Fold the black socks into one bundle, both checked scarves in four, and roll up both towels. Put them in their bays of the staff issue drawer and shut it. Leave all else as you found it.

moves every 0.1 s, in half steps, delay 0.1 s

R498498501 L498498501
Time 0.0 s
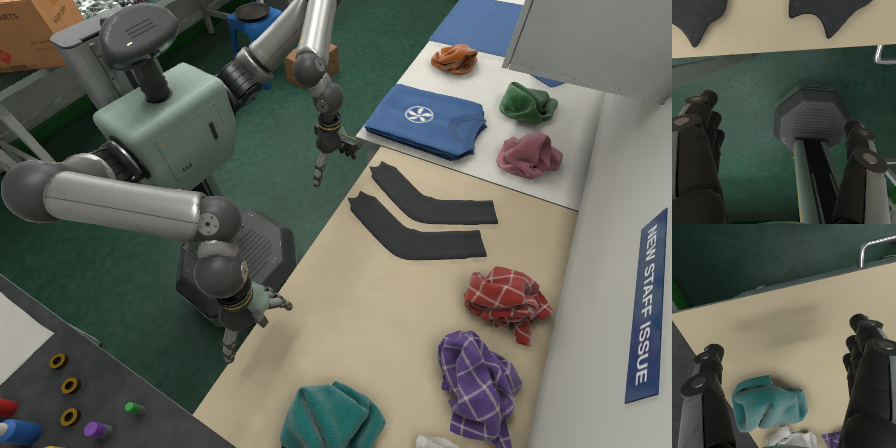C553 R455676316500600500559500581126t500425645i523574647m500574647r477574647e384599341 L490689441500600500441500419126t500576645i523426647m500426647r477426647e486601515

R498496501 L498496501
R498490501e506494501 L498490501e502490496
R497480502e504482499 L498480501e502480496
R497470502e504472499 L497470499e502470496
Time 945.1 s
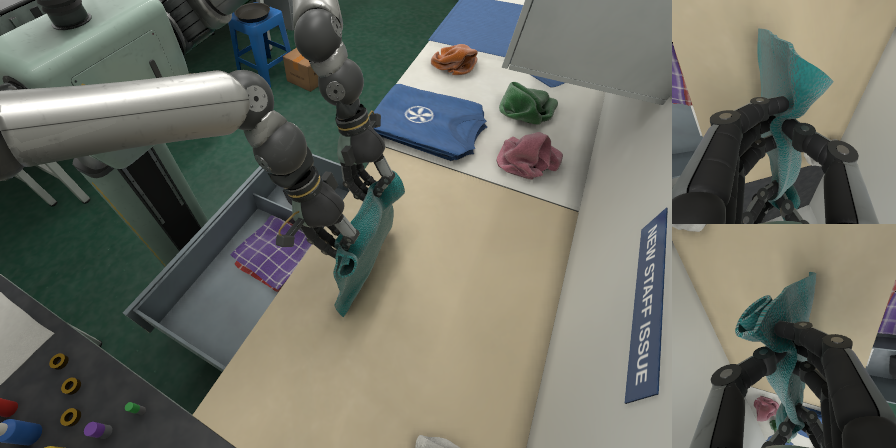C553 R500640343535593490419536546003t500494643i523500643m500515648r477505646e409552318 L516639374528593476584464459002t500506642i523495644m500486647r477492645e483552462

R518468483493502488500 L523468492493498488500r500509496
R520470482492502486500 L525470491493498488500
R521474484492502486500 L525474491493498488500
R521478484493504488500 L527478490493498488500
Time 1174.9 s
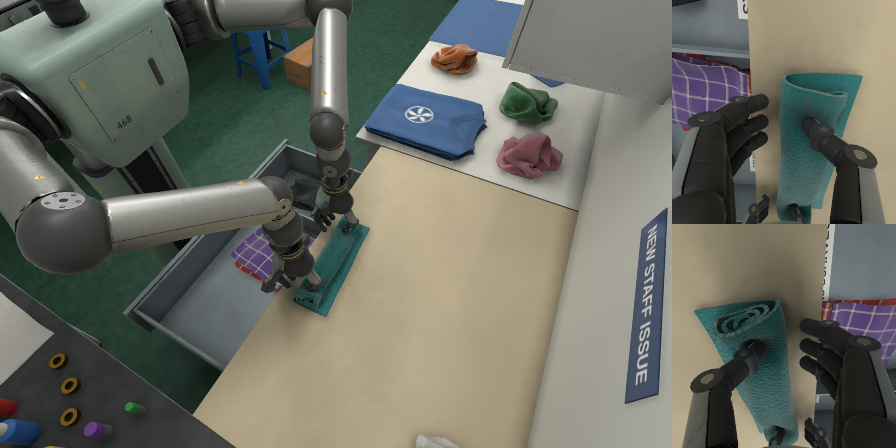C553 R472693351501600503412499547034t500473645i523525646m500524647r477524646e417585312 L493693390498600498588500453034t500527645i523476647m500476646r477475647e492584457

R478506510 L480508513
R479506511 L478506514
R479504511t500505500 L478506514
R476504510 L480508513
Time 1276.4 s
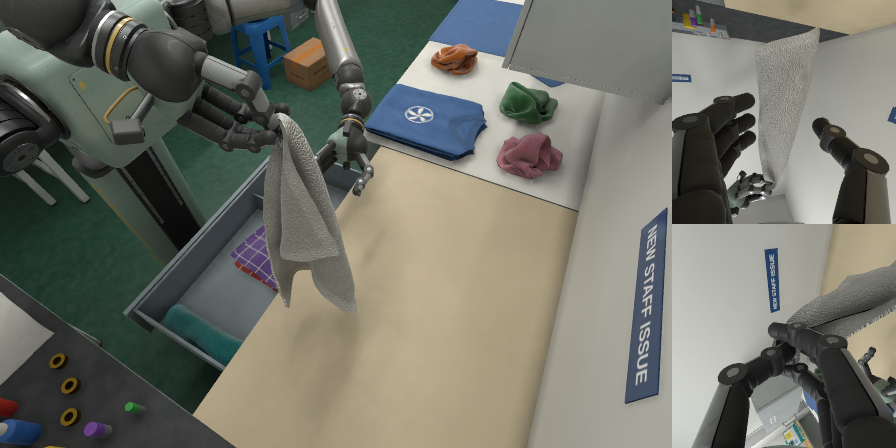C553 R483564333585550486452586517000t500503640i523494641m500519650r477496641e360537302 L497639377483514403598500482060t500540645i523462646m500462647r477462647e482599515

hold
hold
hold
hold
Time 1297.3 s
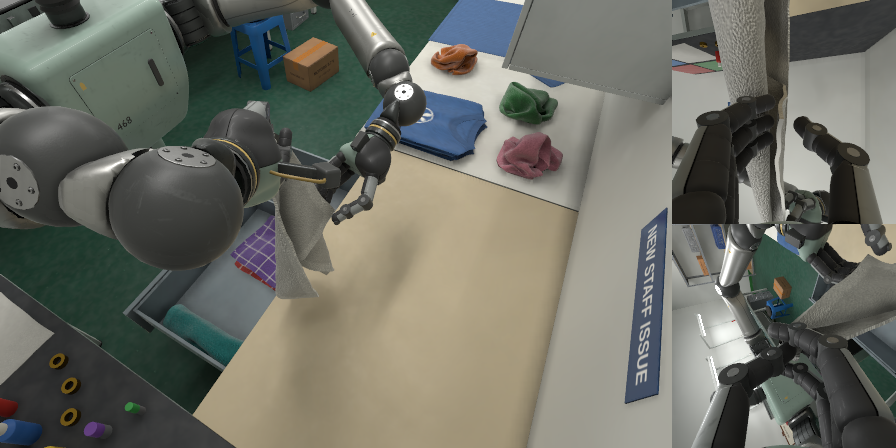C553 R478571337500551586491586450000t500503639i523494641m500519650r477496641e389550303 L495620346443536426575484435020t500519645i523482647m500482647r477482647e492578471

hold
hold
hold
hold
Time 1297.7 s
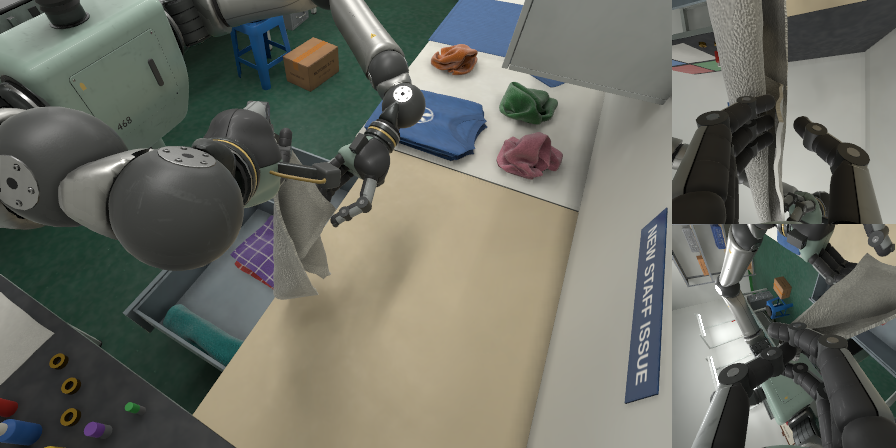C553 R478571337500551586491586450000t500503639i523494641m500519650r477496641e389550303 L494620345443536426575484435020t500519645i523482647m500482647r477482647e492578470

hold
L499498503
hold
hold
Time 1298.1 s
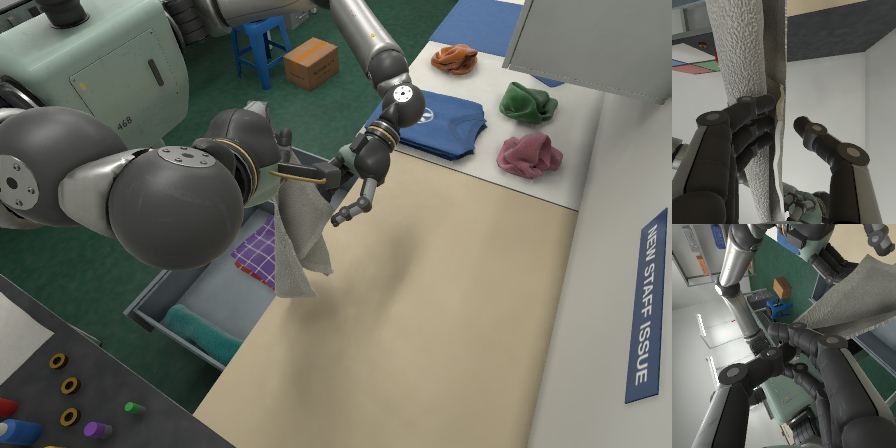C553 R478571337500551586491586450000t500503639i523494641m500519650r477496641e389550303 L495620345443536426575484435020t500519645i523482647m500482647r477482647e492578470

hold
hold
hold
hold
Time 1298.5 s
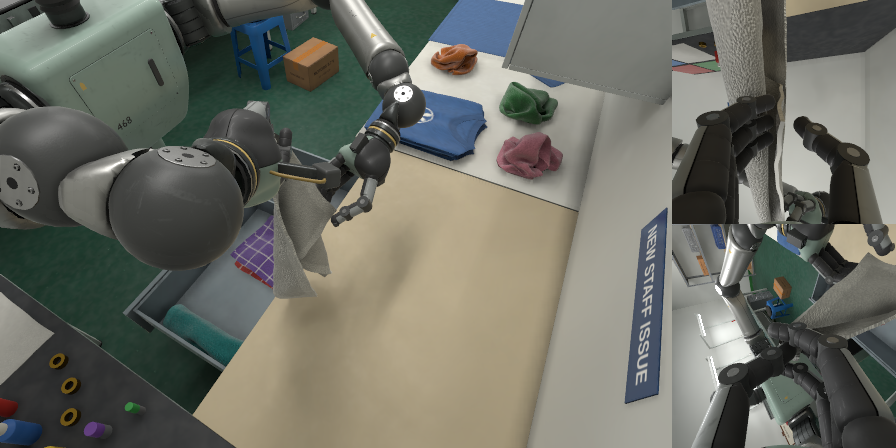C553 R478571337500551586491586450000t500503639i523494641m500519650r477496641e389550303 L495620345443536426575484435020t500519645i523482647m500482647r477482647e492578470

hold
hold
hold
Lt500496500i500504500m500504500r500504500
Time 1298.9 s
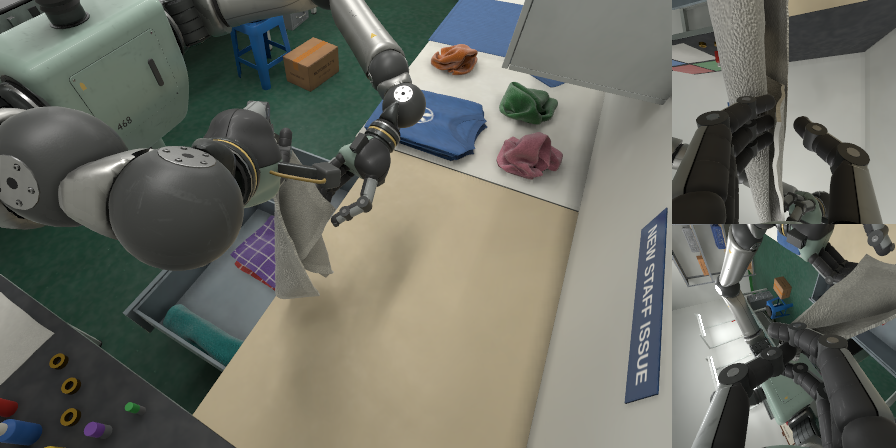C553 R478571337500551586491586450000t500503639i523494641m500519650r477496641e389550303 L495620345443536426575484435020t500519645i523482647m500482647r477482647e492578470

Lt500495500i500506500m500506500r500506500
L497500502t500495500
Lt500495500i500506500m500506500r500506500
L498498504t500495500i500506500m500506500r500506500
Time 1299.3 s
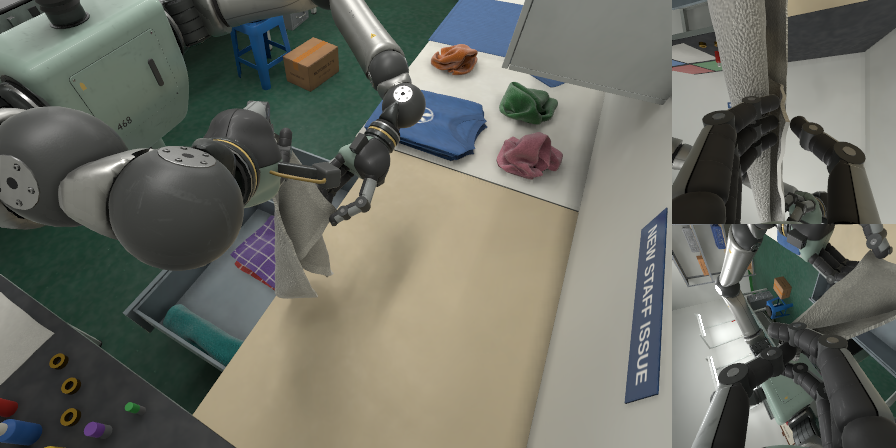C553 R478571337500551586491586450000t500503639i523494641m500519650r477496641e389550303 L494620345443536426575484435011t500515645i523487647m500487647r477487647e492578470

Lt500495500i500506500m500506500r500506500
Lt500495500i500506500m500506500r500506500
Lt500495500i500506500m500506500r500506500
Lt500494499i500506499m500507499r500506499
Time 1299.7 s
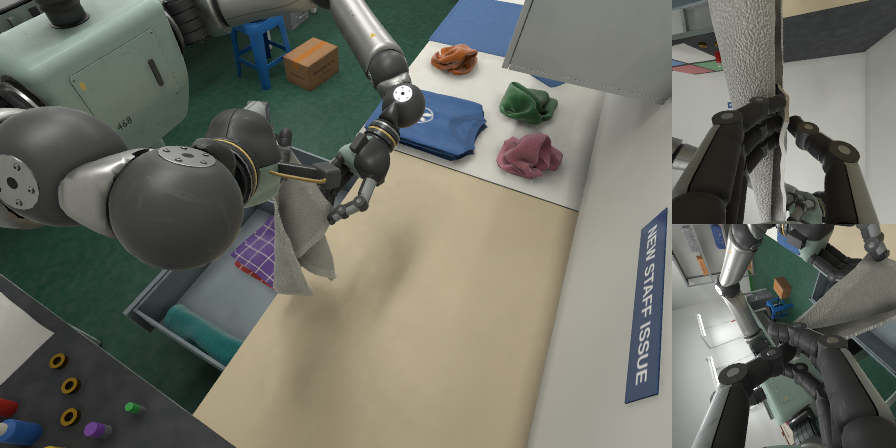C553 R478571337500551586491586450000t500503639i523494641m500519650r477496641e389550303 L494620345443536426575484435002t500511646i523494647m500492648r477494647e492578470

Lt500493499i500505499m500508498r500505499
Lt500489495i500505498m500509496r500505498
Lt500480490i500509496m500514494r500509496
Lt500473484i500512494m500519491r500512494
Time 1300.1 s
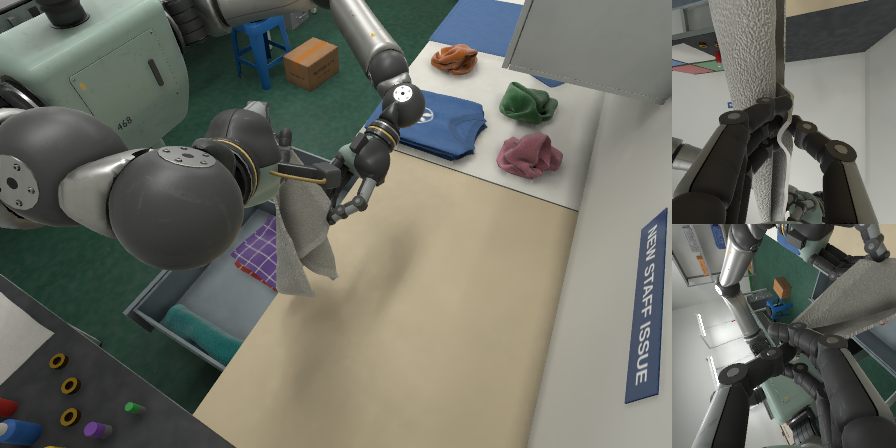C553 R478571337500551586491586450000t500503639i523494641m500519650r477496641e389550303 L494620345443536426575484435001t500510646i523500646m500492649r477499646e492578470

hold
hold
Li500502499
Lt500477486
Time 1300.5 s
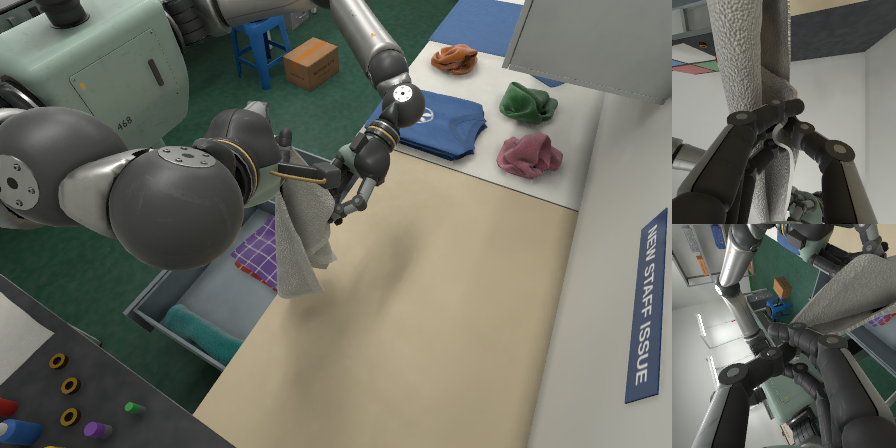C553 R478571337500551586491586450000t500503639i523494641m500519650r477496641e389550303 L494620345443536426575484435000t500507645i523510641m500491649r477507643e492578470

L497498502
hold
L498500504
L496500505
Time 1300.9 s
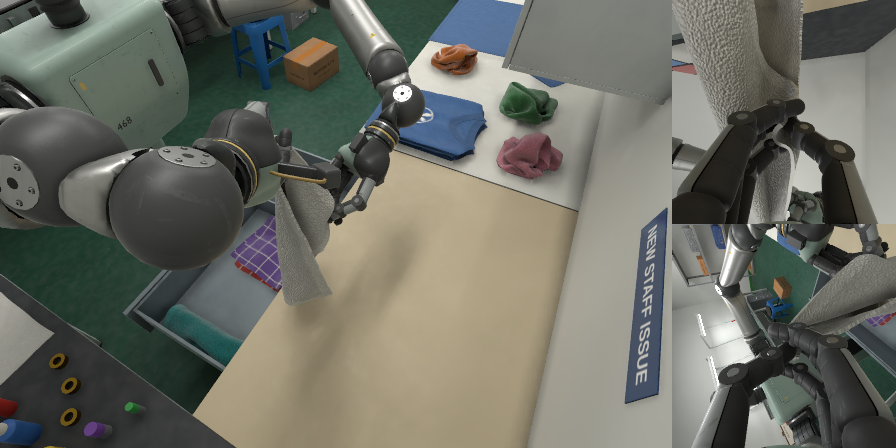C553 R478571337500551586491586450000t500503639i523494641m500519650r477496641e389550303 L494620345443536426575484435000t500507645i523510641m500491649r477507642e492578470

Lr500503498
hold
hold
hold
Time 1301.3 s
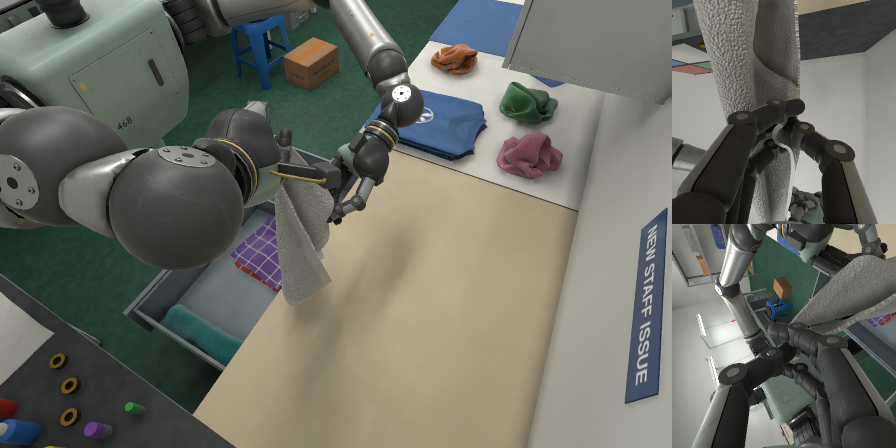C553 R478571337500551586491586450000t500503639i523494641m500519650r477496641e389550303 L494620346443536426575484435000t500507645i523510641m500491649r477507642e492578471

hold
hold
hold
hold
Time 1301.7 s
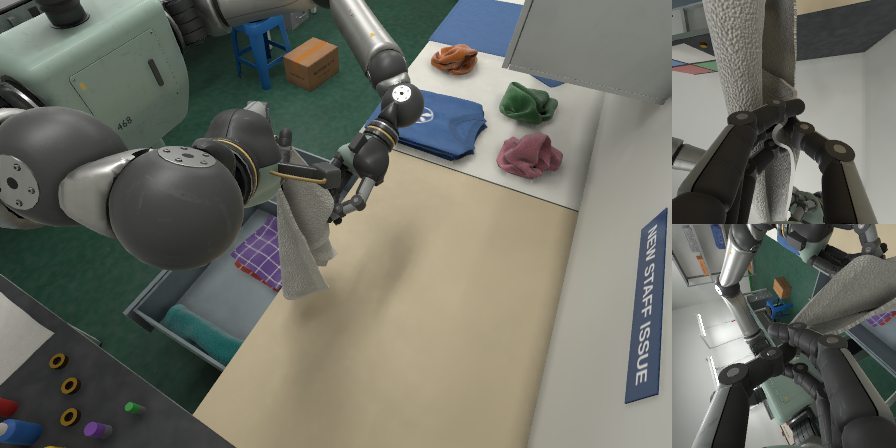C553 R478571337500551586491586450000t500503639i523494641m500519650r477496641e389550303 L494620346443536426575484435000t500507645i523510641m500491649r477507642e492578471

hold
hold
hold
hold
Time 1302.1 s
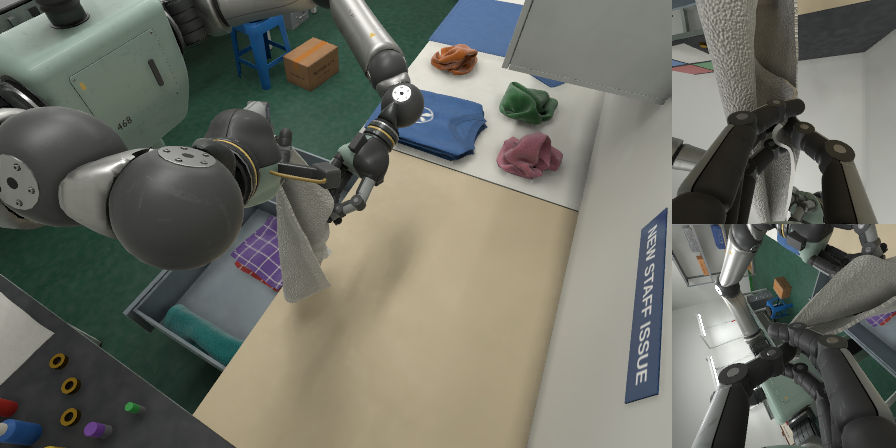C553 R478571337500551586491586450000t500503639i523494641m500519650r477496641e389550303 L494620346443536426575484435000t500507645i523510641m500491649r477507642e492578471

hold
hold
hold
hold
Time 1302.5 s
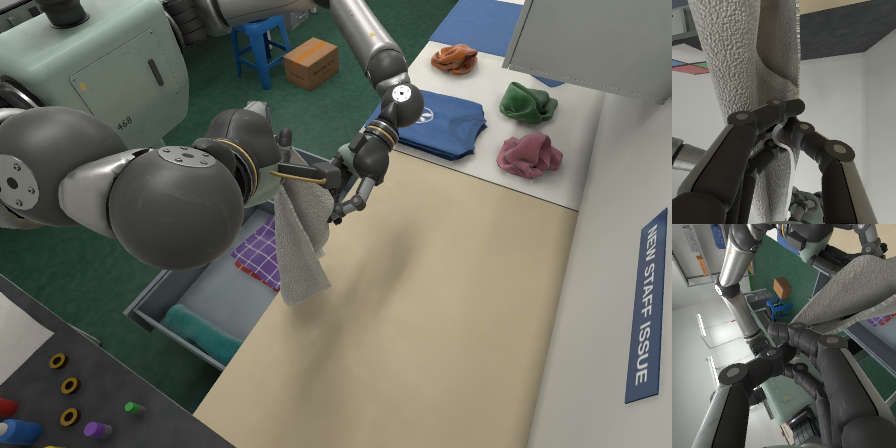C553 R478571337500551586491586450000t500503639i523494641m500519650r477496641e389550303 L494620346443536426575484435000t500507645i523510641m500491649r477507642e492578471

hold
hold
hold
hold
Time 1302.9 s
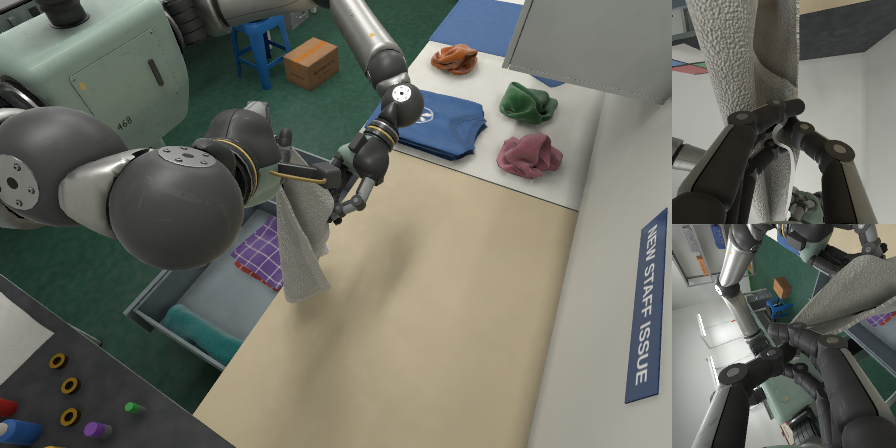C553 R478571337500551586491586450000t500503639i523494641m500519650r477496641e389550303 L494620346443536426575484435000t500507645i523510641m500491649r477507642e492578471

hold
hold
hold
hold
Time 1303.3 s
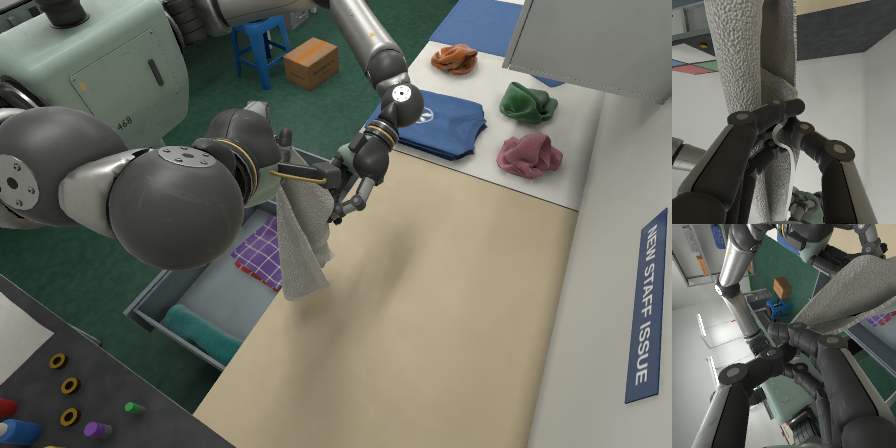C553 R478571337500551586491586450000t500503639i523494641m500519650r477496641e389550303 L494620346443536426575484435000t500507645i523510641m500491649r477507642e492578471

hold
hold
hold
hold
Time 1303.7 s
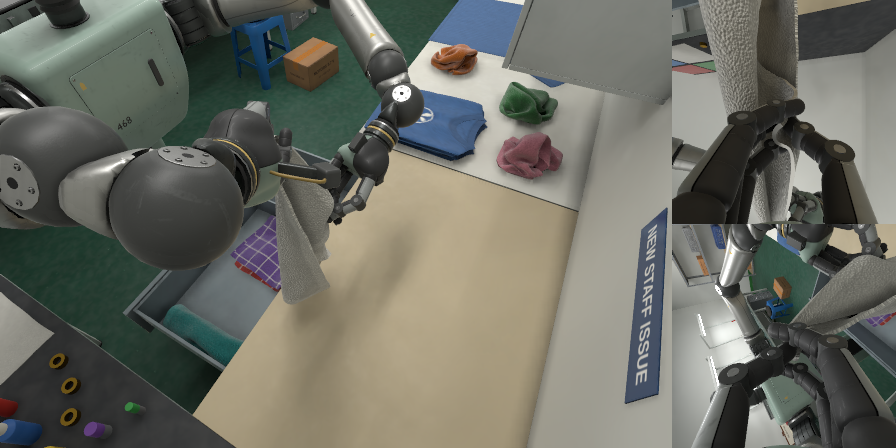C553 R478571337500551586491586450000t500503639i523494641m500519650r477496641e389550303 L494620346443536426575484435000t500507645i523510641m500491649r477507642e492578471

hold
hold
hold
hold
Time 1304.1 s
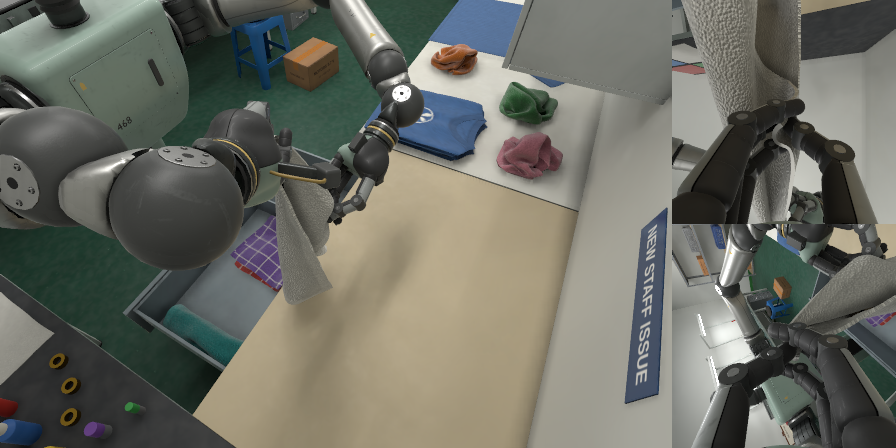C553 R478571337500551586491586450000t500503639i523494641m500519650r477496641e389550303 L494620346443536426575484435000t500507645i523510641m500491649r477507642e492578471

hold
hold
hold
hold
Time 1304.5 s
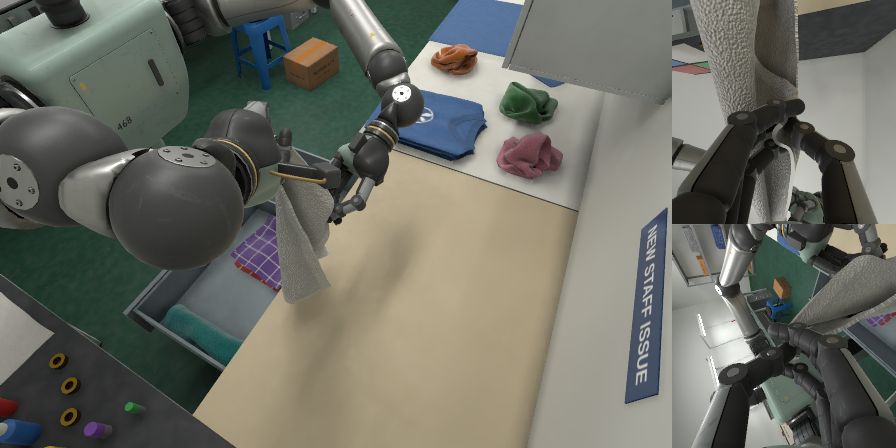C553 R478571337500551586491586450000t500503639i523494641m500519650r477496641e389550303 L494620346443536426575484435000t500507645i523510641m500491649r477507642e492578471

hold
hold
R498498501500508500500 L501494509501496495500
R500500500501518502500 L504492514504492491500
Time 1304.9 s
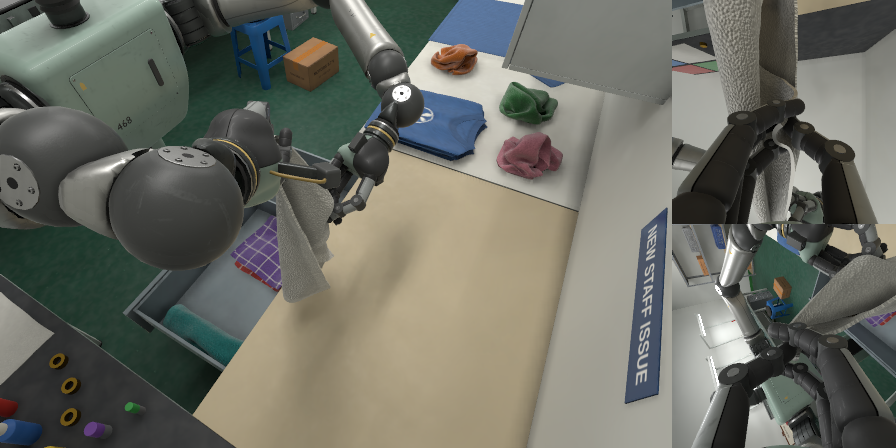C553 R478571337500551586491586450000t500503639i523494641m500519650r477496641e389550303 L494620346444537426575484435000t500507645i523510641m500491649r477507642e492578471

R497498499499522503500 L504488519505490488500
R497498499499522503500 L504488519506492487500
R498500501499522503500 L506490518507492489500
R502502499499522503500 L506492518506490490500
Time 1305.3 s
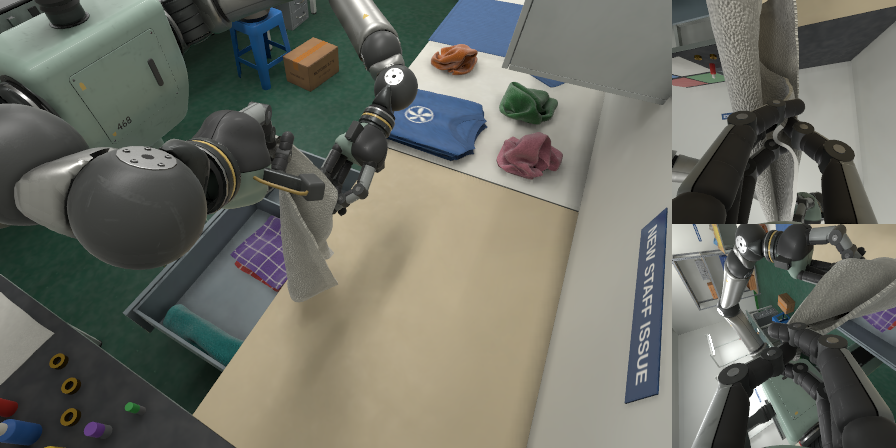C553 R479572337513551585481586452000t500503639i523494641m500519650r477496641e383550299 L496618349452544424577480440000t500506645i523510641m500490649r477508642e491572475

R502502499499522503500 L507490516506490490500
R501500502499522503500 L506486518505492488500
R500500500499522503500 L506488518505492488500
R500500500498522501500 L506488518505490488500
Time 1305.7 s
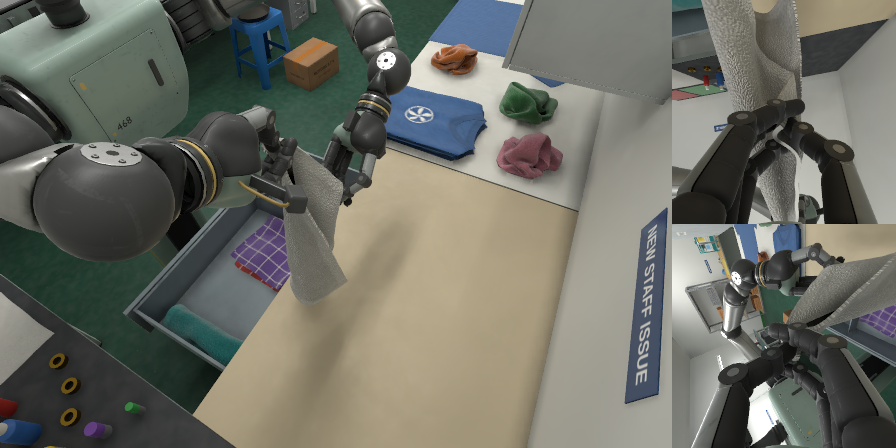C553 R480572336526551582471585456000t500503639i523494641m500519650r477496641e377552296 L498616352462550423580476445000t500506644i523510641m500490649r477509641e489566480

R502500499499522503500 L506488518506490490500
R502500499499522503500 L506486518506492490500
R502502499499522503500 L506488515506492490500
R503502501499522503500 L506488515505492488500
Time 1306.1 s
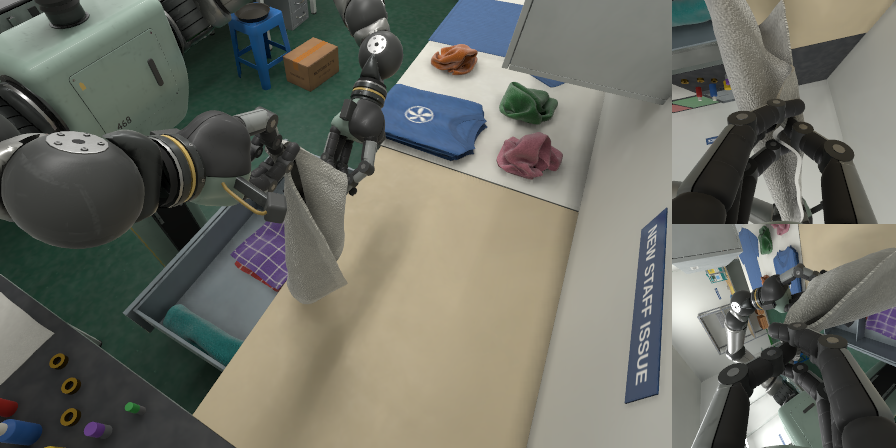C553 R481573336538553576463584460000t500503639i523494641m500519650r477496641e371553293 L500614356471556422581471449000t500506644i523510641m500490649r477509641e486561484

R502500499499522503500 L506488515505492488500
R503502501499522503500 L506486518507490489500
R503502501498522501500 L507486516507490489500
R503502501498522501500 L507486516505492488500
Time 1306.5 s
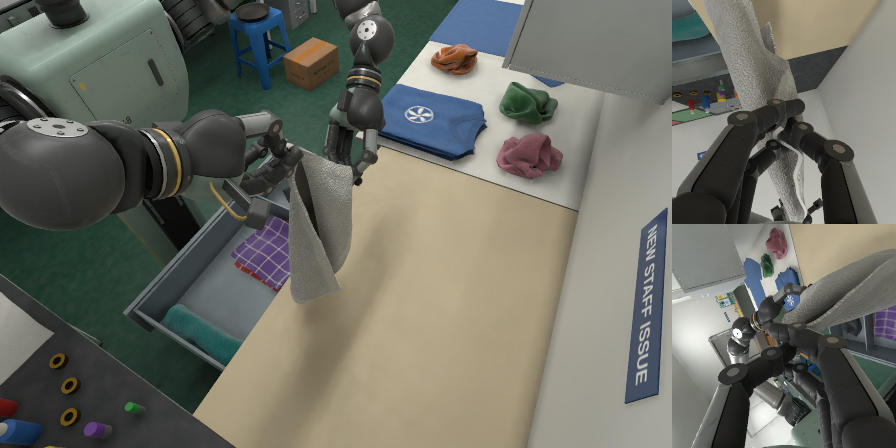C553 R483574335549554569455583467000t500503639i523494641m500519650r477496641e367555291 L502612359482561423582466453000t500506644i523510641m500490649r477510641e484557487

R503500498499522503500 L507486516505492488500
R504500500499522503500 L509486515506490490500
R505502501499522503500 L509484515506490490500
R504504500499522503500 L509484515506492490500
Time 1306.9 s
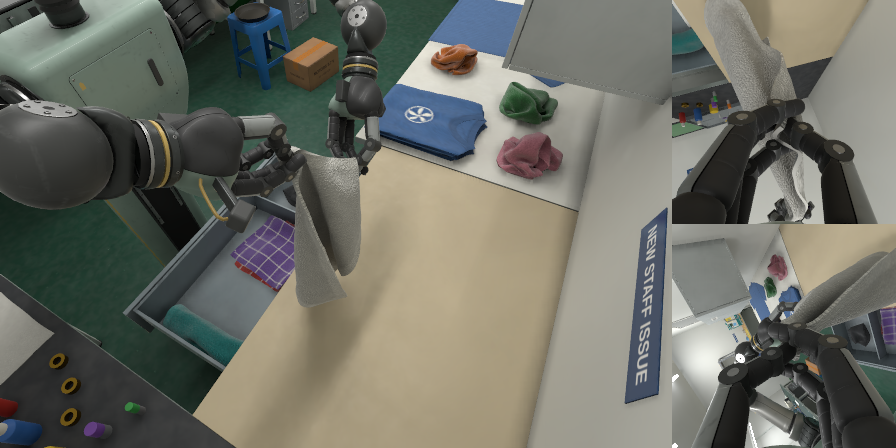C553 R484575335559555559449582474000t500503639i523494641m500519650r477496641e363556290 L504609362492565425582461458000t500505644i523510641m500490649r477510641e481552489

R505504497499522503500 L510484517505492488500e486474499
R506504499499522503500 L511484514505490488500e486474499
R506502499499522503500 L511482514506490490500e490484499
R506502499498522501500 L511484514506492490500e495492499
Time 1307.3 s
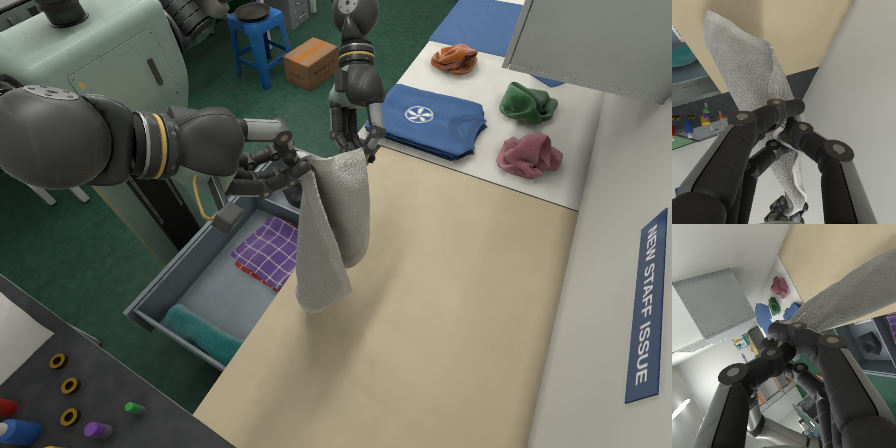C553 R486576334566557549443581483000t500503639i523494641m500519650r477496641e362555290 L507606365502568427581456462000t500505644i523510641m500490649r477510641e478547490

R507504500498522501500 L511484514505492488500e495492499
R507504500499522503500 L510484513506490487500e495492499
R507502500499520503500 L509482511506490490500
R506504499499522503500 L509482511506492490500
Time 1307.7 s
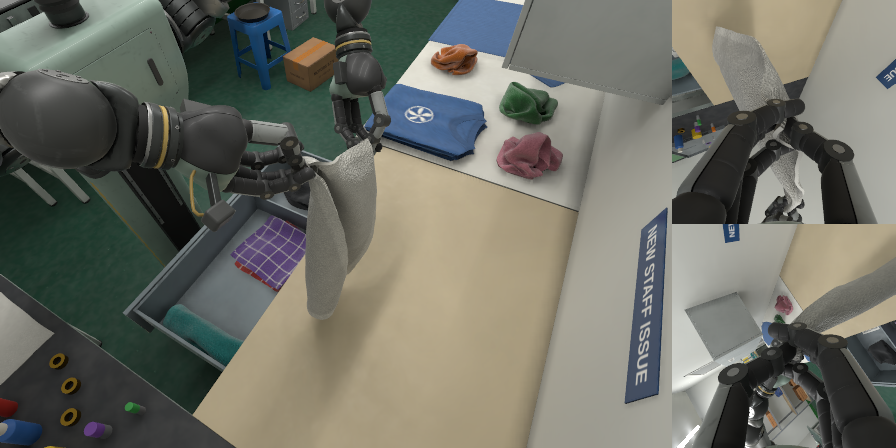C553 R488577333572559537440579492000t500503639i523494641m500519650r477496641e362554291 L510603367513571430580451465000t500505644i523510641m500489649r477510641e476545491

R507504500499522503500 L508482509505492488500
R505504501499522503500 L508484509505490488500
R507504500499522503500 L508484509506490490500
R507504500499522503500 L507484508507492489500
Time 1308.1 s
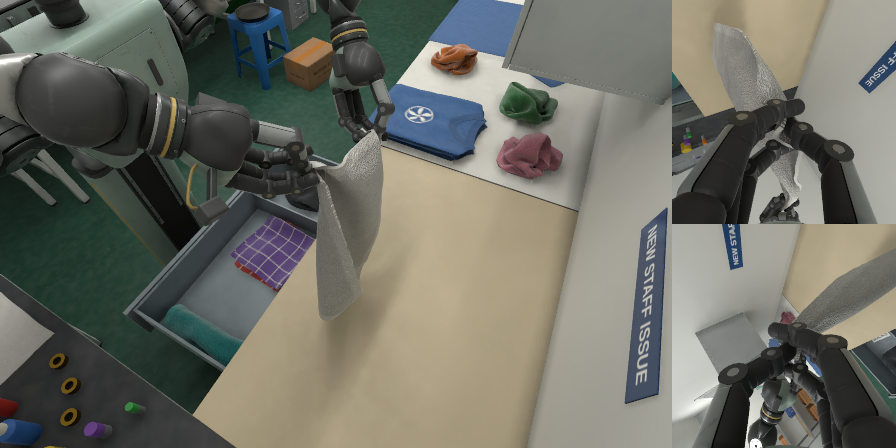C553 R490579332576560524437578502000t500503639i523494641m500519650r477496641e363552292 L513600369523571434578446469000t500505644i523510641m500489649r477510641e473542491

R507504500498522501500 L509482507506492487500
R506504499498522501500 L509482507505490488500
R507506500499522503500 L506482506506490490500
R507506503499522503500 L506482506506490490500
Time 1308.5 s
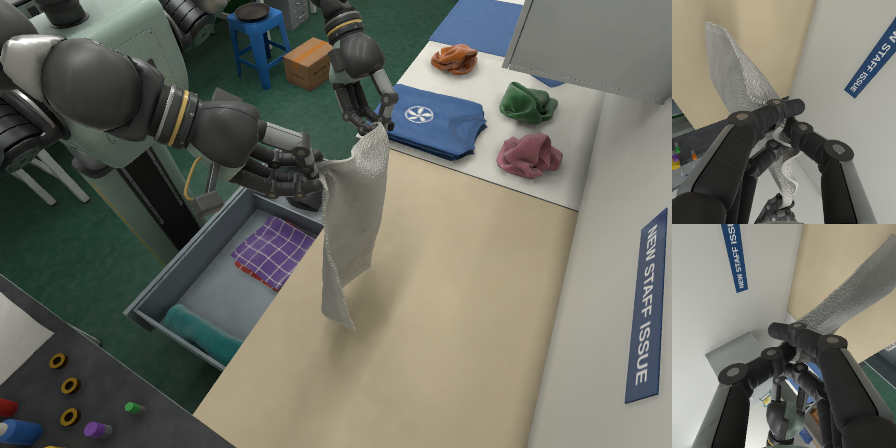C553 R493580331578562511437577512000t500503639i523494641m500519650r477496641e366549295 L515596370534572439575440471000t500505644i523510641m500489649r477510641e471537488

R505506501499522503500e521478520 L506484506505492488500
R507506500499522503500 L506484506505492488500
R508506502499522503500 L508482505506490490500
R507506500499522503500 L508482505506490490500
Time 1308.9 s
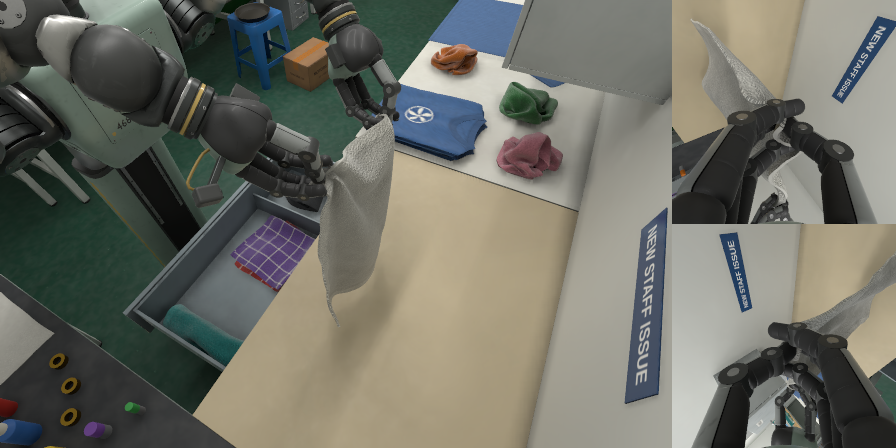C553 R495582331577564498438576522000t500503639i523494641m500519650r477496641e371544299 L517593371543571444572435474000t500505644i523510641m500489649r477510641e468533485

R507506500501522502500 L507482503505492488500
R507506500500520500500 L504482502505492488500
R507508500499520503500 L507482503505490488500e497494476
R507508500499522503500 L505482501505490488500e502498476
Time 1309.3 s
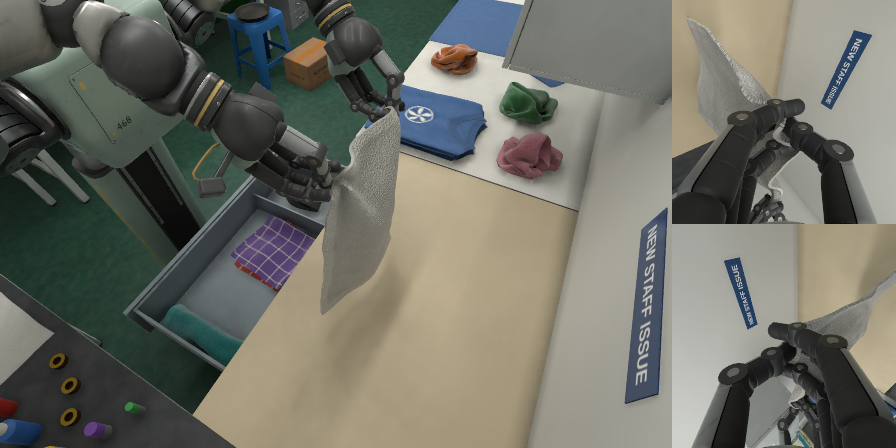C553 R497584330575565486442575532000t500504639i523494641m500519650r477496641e377541303 L519589372553569450568431476000t500505644i523510641m500489649r477510641e465530482

R510508501499522503500 L505484501506490490500
R508506502499520503500 L504484500506492490500
R503504501498514501500 L503488501
L498494501501498497500
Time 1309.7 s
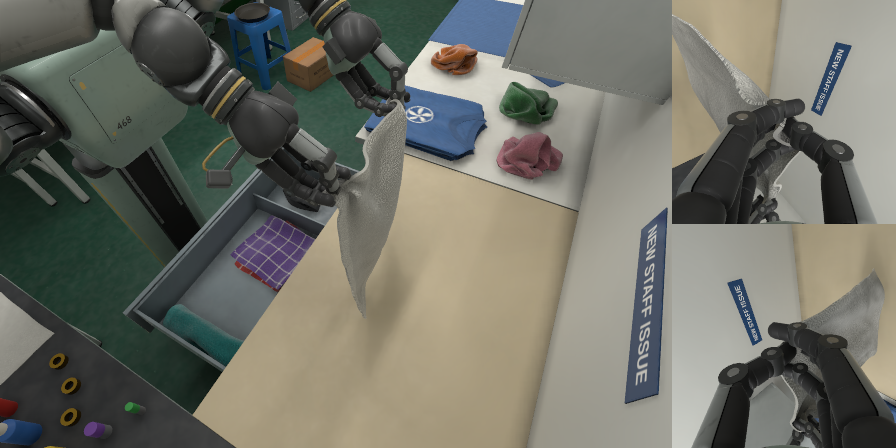C553 R499586330570566474445574540000t500504639i523494641m500519650r477496641e384537310 L521586372561566456564426477000t500505644i523510641m500489649r477510641e463528477

hold
hold
hold
hold
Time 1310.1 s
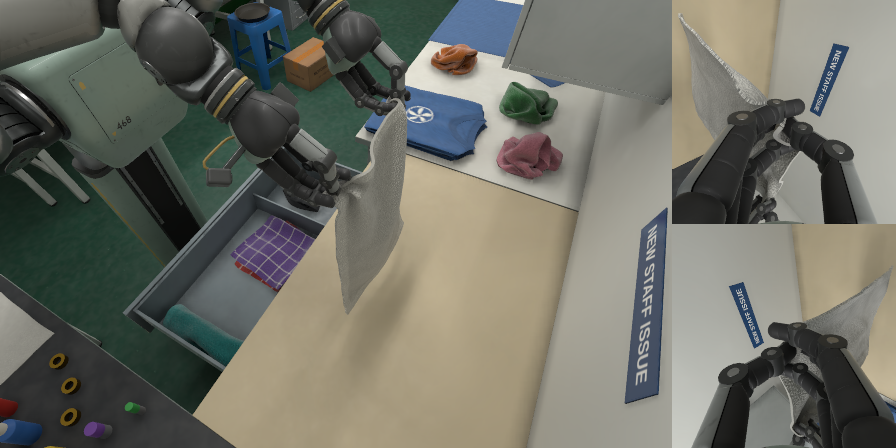C553 R499586330570566473446574540000t500504639i523494641m500519650r477496641e385537311 L521586372561566457564426478000t500505644i523510641m500489649r477510641e463528476

hold
hold
hold
hold
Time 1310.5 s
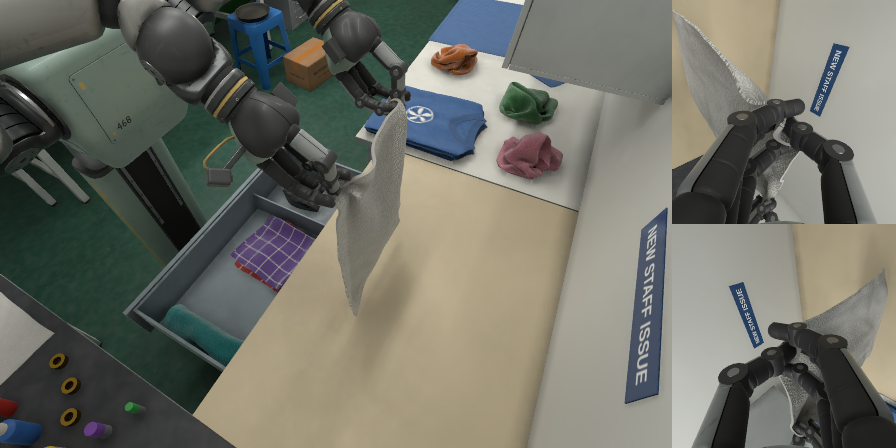C553 R499586330570566473446574540000t500504639i523494641m500519650r477496641e385537311 L521586372561566457564426478000t500505644i523510641m500489649r477510641e463528476

hold
hold
hold
hold
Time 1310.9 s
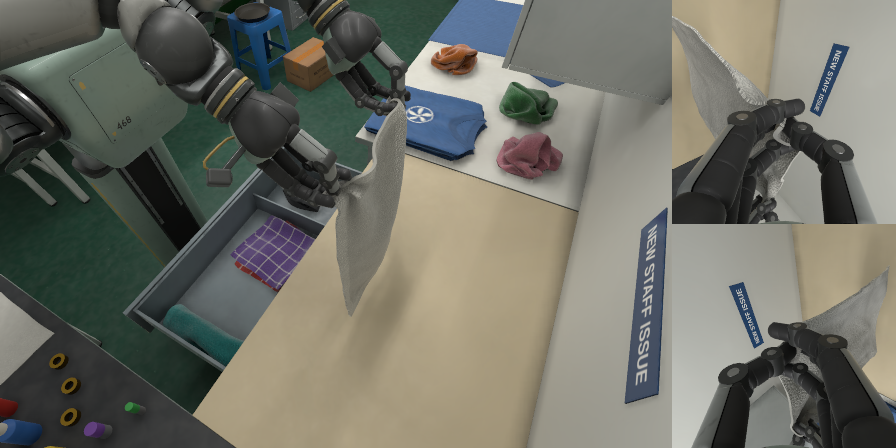C553 R499586330570566473446574540000t500504639i523494641m500519650r477496641e385537311 L521586372561566457564426478000t500505644i523510641m500489649r477510641e463528476

hold
hold
hold
hold
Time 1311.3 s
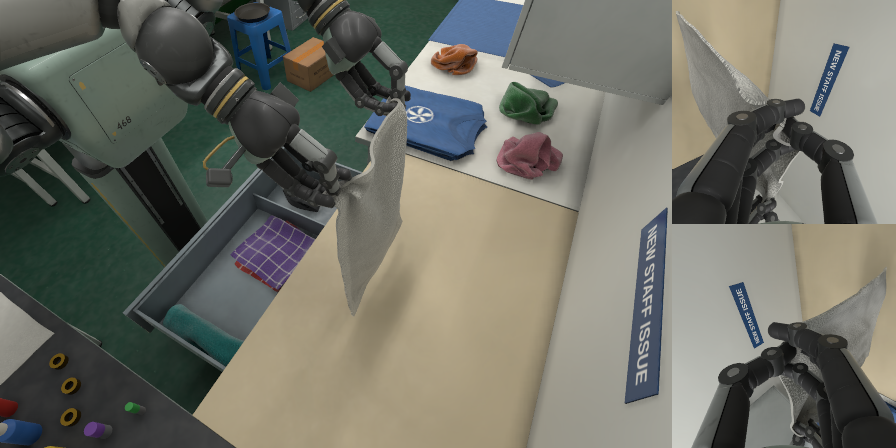C553 R499586330570566473446574540000t500504639i523494641m500519650r477496641e385537311 L521586372561566457564426478000t500505644i523510641m500489649r477510641e463528476

hold
hold
hold
hold
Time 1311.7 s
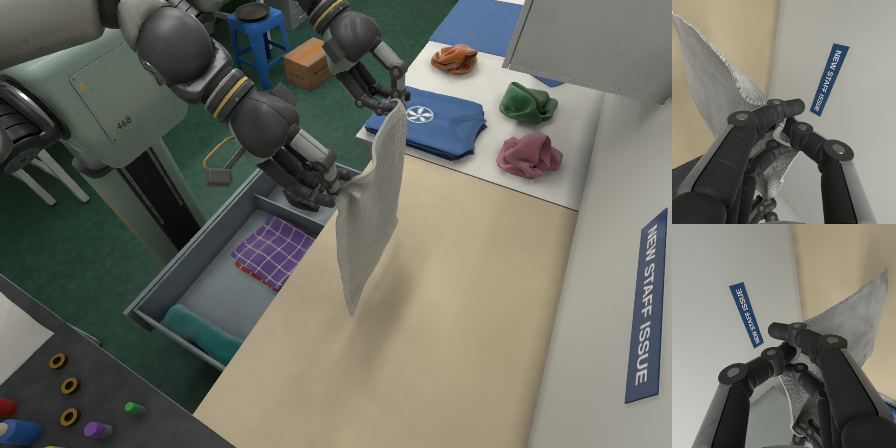C553 R499586330570566473446574540000t500504639i523494641m500519650r477496641e385537311 L521586372561566457564426478000t500505644i523510641m500489649r477510641e463528476

hold
hold
hold
hold
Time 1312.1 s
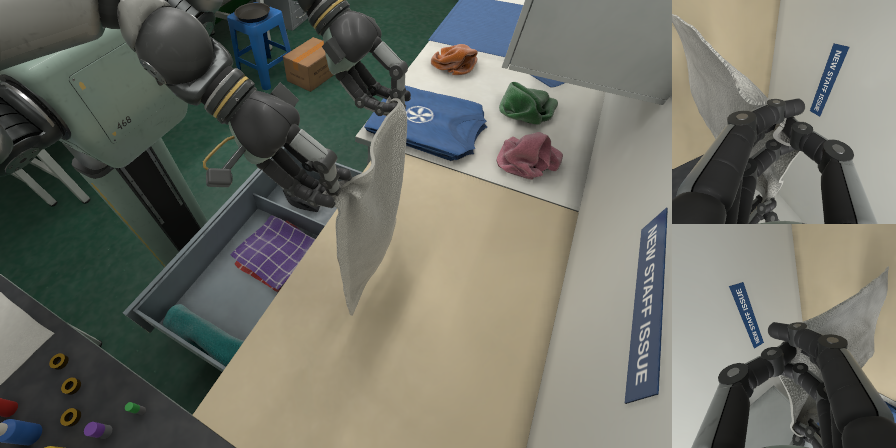C553 R499586330570566473446574540000t500504639i523494641m500519650r477496641e385537311 L521586372561566457564426478000t500505644i523510641m500489649r477510641e463528476

hold
hold
hold
hold
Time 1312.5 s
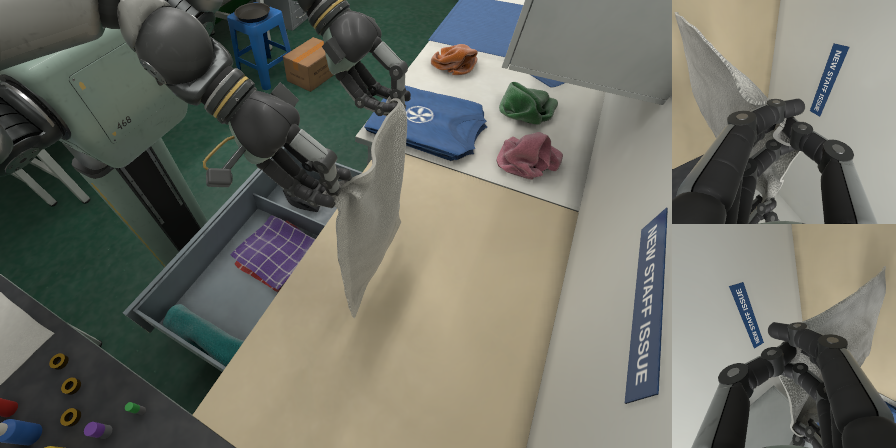C553 R499586330570566473446574540000t500504639i523494641m500519650r477496641e385537311 L521586372561566457564426478000t500505644i523510641m500489649r477510641e463528476

hold
hold
hold
hold
